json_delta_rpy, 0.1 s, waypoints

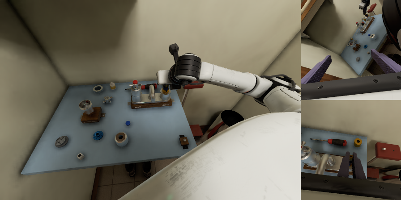R 481 -329 134, 62 -27 -74, -40 -92 0, 9. L 206 315 331, 70 -60 -38, -68 -42 -60, 128. Base. Head -30 48. Camera 139 -40 497, 58 -33 -74, -50 -87 0

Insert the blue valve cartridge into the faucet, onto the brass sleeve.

{"right": {"position": {"x": -1.2, "y": 0.6, "z": 2.5}, "rotation": {"roll": -0.5, "pitch": 0.3, "yaw": 0.0}, "grip": 0.19}, "left": {"position": {"x": -1.4, "y": 0.5, "z": -0.5}, "rotation": {"roll": 0.0, "pitch": 0.2, "yaw": 0.0}}, "base": {"forward": 0.2, "left": 0.1, "turn_left": 0.0}}
